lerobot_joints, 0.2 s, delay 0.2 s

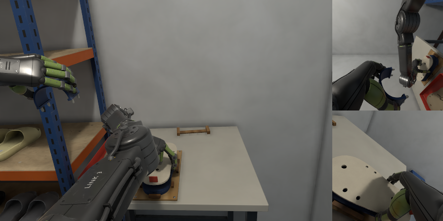R joints 92 0 -101 43 -117 103 -63, 633 -123 852, 4 -5 -100, 23 -97 6, 88, tips 15 -4 124, 24 100 125, 6 98 125, -10 43 56, -22 42 51. L joints 101 34 -52 124 66 -83 1, 433 41 1161, 78 5 -62, -23 95 -21, 84, tips 15 4 124, 20 -97 126, 3 -95 125, -12 -92 122, -28 -93 108. Torso joints 299. Base. Camera -15 -421 1299, 88 34 -33, 33 -94 -8
{"right_j1.pos": 92.5, "right_j2.pos": -0.1, "right_j3.pos": -100.6, "right_j4.pos": 43.2, "right_j5.pos": -116.6, "right_j6.pos": 103.1, "right_j7.pos": -62.5, "right_grip.pos": 92, "right_thumb_x.pos": 14.8, "right_thumb_y.pos": -4.0, "right_thumb_z.pos": 124.2, "right_index_x.pos": 23.5, "right_index_y.pos": 100.4, "right_index_z.pos": 125.0, "right_middle_x.pos": 6.0, "right_middle_y.pos": 98.3, "right_middle_z.pos": 125.3, "right_ring_x.pos": -9.9, "right_ring_y.pos": 43.0, "right_ring_z.pos": 55.8, "right_little_x.pos": -21.7, "right_little_y.pos": 41.5, "right_little_z.pos": 51.0, "left_j1.pos": 101.5, "left_j2.pos": 33.7, "left_j3.pos": -52.1, "left_j4.pos": 123.9, "left_j5.pos": 66.3, "left_j6.pos": -82.8, "left_j7.pos": 0.6, "left_grip.pos": 88, "left_thumb_x.pos": 14.9, "left_thumb_y.pos": 3.5, "left_thumb_z.pos": 124.1, "left_index_x.pos": 20.5, "left_index_y.pos": -96.7, "left_index_z.pos": 125.6, "left_middle_x.pos": 3.5, "left_middle_y.pos": -95.0, "left_middle_z.pos": 125.5, "left_ring_x.pos": -12.4, "left_ring_y.pos": -92.3, "left_ring_z.pos": 121.5, "left_little_x.pos": -28.1, "left_little_y.pos": -93.3, "left_little_z.pos": 107.8, "t1.pos": 298.7, "forward.pos": 0.0, "left.pos": 0.0, "turn_left.pos": 0.0}

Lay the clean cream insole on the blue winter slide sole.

{"right_j1.pos": 90.8, "right_j2.pos": 0.5, "right_j3.pos": -100.3, "right_j4.pos": 43.5, "right_j5.pos": -116.5, "right_j6.pos": 100.7, "right_j7.pos": -62.0, "right_grip.pos": 77, "right_thumb_x.pos": 15.8, "right_thumb_y.pos": 18.4, "right_thumb_z.pos": 125.4, "right_index_x.pos": 23.1, "right_index_y.pos": 87.2, "right_index_z.pos": 127.2, "right_middle_x.pos": 5.9, "right_middle_y.pos": 87.8, "right_middle_z.pos": 125.3, "right_ring_x.pos": -10.1, "right_ring_y.pos": 42.8, "right_ring_z.pos": 55.7, "right_little_x.pos": -21.1, "right_little_y.pos": 40.7, "right_little_z.pos": 51.7, "left_j1.pos": 101.5, "left_j2.pos": 33.7, "left_j3.pos": -52.1, "left_j4.pos": 123.9, "left_j5.pos": 66.3, "left_j6.pos": -82.8, "left_j7.pos": 0.6, "left_grip.pos": 72, "left_thumb_x.pos": 14.9, "left_thumb_y.pos": -24.5, "left_thumb_z.pos": 124.1, "left_index_x.pos": 20.5, "left_index_y.pos": -76.7, "left_index_z.pos": 127.5, "left_middle_x.pos": 3.7, "left_middle_y.pos": -87.0, "left_middle_z.pos": 125.7, "left_ring_x.pos": -12.4, "left_ring_y.pos": -92.1, "left_ring_z.pos": 121.6, "left_little_x.pos": -28.1, "left_little_y.pos": -93.3, "left_little_z.pos": 108.0, "t1.pos": 298.7, "forward.pos": 0.0, "left.pos": -0.1, "turn_left.pos": 0.0}
